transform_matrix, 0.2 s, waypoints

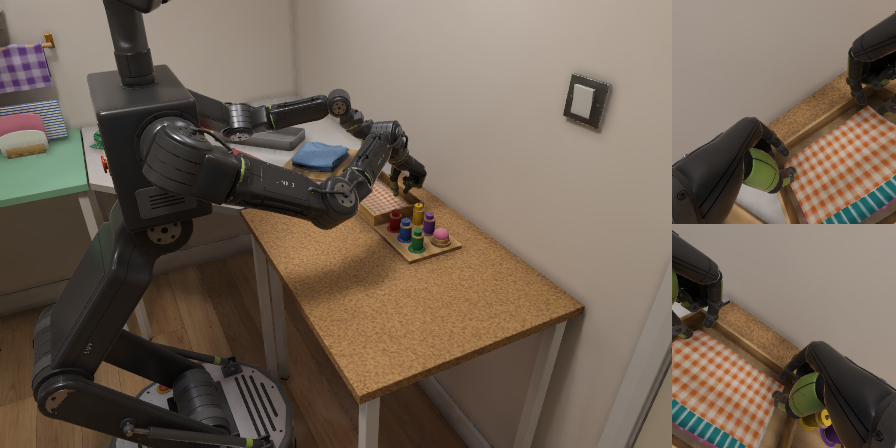R 640 12 67, -8 14 -99, 99 10 -7, 8, tips 15 30 124, 15 63 125, 6 44 74, -10 40 66, -22 39 59. L 642 173 66, -9 -15 -98, -99 10 8, 8, tips 15 -30 125, 15 -64 126, 7 -44 74, -10 -40 66, -22 -40 59. Base. Camera -60 -1046 731, 36 77 -52, 90 -44 -1
right matrix: -0.086 0.993 -0.083 0.640 0.985 0.097 0.142 0.012 0.149 -0.070 -0.986 0.067; gripper: 0.008; thumb: 0.015 0.030 0.124; index: 0.015 0.063 0.125; middle: 0.006 0.044 0.074; ring: -0.010 0.040 0.066; little: -0.022 0.039 0.059
left matrix: -0.084 -0.992 -0.093 0.642 -0.984 0.097 -0.150 0.173 0.158 0.079 -0.984 0.066; gripper: 0.008; thumb: 0.015 -0.030 0.125; index: 0.015 -0.064 0.126; middle: 0.007 -0.044 0.074; ring: -0.010 -0.040 0.066; little: -0.022 -0.040 0.059
base: 0.000 0.000 0.000

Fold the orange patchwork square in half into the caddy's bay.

right matrix: -0.082 0.993 -0.080 0.628 0.986 0.093 0.141 0.012 0.148 -0.068 -0.987 0.105; index: 0.015 0.064 0.125; middle: 0.006 0.044 0.073; little: -0.021 0.040 0.059
left matrix: -0.093 -0.992 -0.083 0.630 -0.983 0.104 -0.148 0.173 0.156 0.068 -0.985 0.104; index: 0.016 -0.064 0.126; middle: 0.007 -0.044 0.073
